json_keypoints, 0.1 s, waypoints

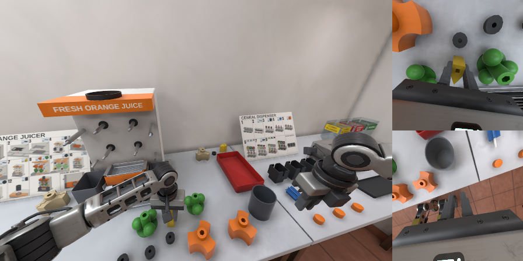R 352 -340 191, 15 0 -99, 0 -100 0, 15. L 448 58 41, 0 0 -100, 13 99 0, 25. Base. Camera 132 -8 543, 90 -8 -42, -9 -100 0
{"right": {"points": [333.6, -340.1, 309.7, 351.6, -322.1, 191.0, 351.7, -357.6, 191.0]}, "left": {"points": [448.2, 58.2, 160.7, 451.1, 80.5, 40.7, 445.4, 36.1, 40.6]}, "base": [0.0, 0.0, 0.000]}

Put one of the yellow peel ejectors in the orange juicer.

{"right": {"points": [333.1, -340.2, 309.9, 351.1, -322.2, 191.2, 351.2, -357.7, 191.2]}, "left": {"points": [448.2, 58.2, 190.7, 449.7, 68.2, 70.7, 446.9, 48.4, 70.6]}, "base": [0.2, 0.0, 0.000]}
